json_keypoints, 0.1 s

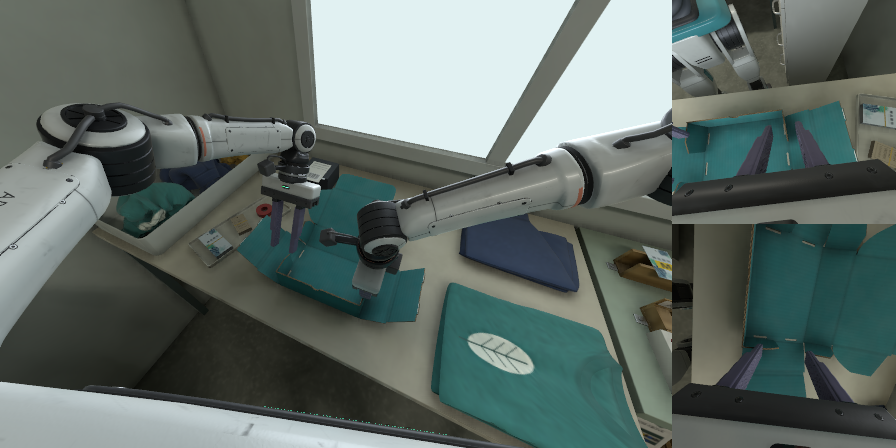R 416 -46 93, 24 -6 -97, 93 -26 25, 79. L 466 179 121, -47 14 -87, 27 96 1, 42. Base. Head 7 49. Camera 146 9 580, 66 8 -75, 12 -99 0
{"right": {"points": [386.8, -38.2, 209.1, 369.6, -32.9, 80.5, 462.0, -58.2, 105.2]}, "left": {"points": [522.7, 161.9, 225.2, 474.7, 208.4, 120.9, 457.8, 148.8, 120.5]}, "base": [0.0, 0.0, 0.000], "head": [0.116, 0.849]}

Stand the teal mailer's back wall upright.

{"right": {"points": [385.6, -38.0, 202.9, 369.3, -32.9, 74.1, 462.2, -59.2, 100.0]}, "left": {"points": [555.5, 153.8, 244.0, 519.3, 196.0, 133.2, 502.4, 136.5, 133.3]}, "base": [0.0, 0.1, 0.000], "head": [0.117, 0.847]}
